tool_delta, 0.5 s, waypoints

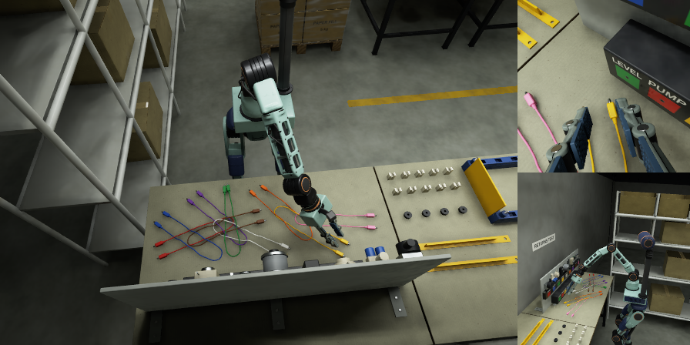R 240 1045 375, 53 79 -32, -52 1 -85, 34. Base. Camera 1164, -3 85 53, 100 3 0

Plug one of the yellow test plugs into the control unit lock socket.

R462507591501505498500 B500500500
